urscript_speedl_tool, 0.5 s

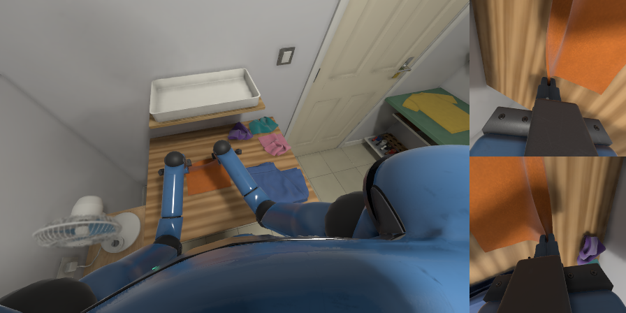R -82 748 478, -12 92 37, -28 -39 88, 4. L -269 747 416, -12 92 36, 29 38 -88, 4. Base. Camera 1609, 0 84 55, 100 0 0

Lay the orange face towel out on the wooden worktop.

speedl(in_tool([0.002, -0.073, -0.009, -0.26, 0.00, 0.00]), a=5) # right
rq_move(247) # right
speedl(in_tool([-0.003, 0.069, -0.004, 0.28, 0.00, 0.01]), a=5) # left
rq_move(249) # left
set_base([0.000, 0.000, 0.000])
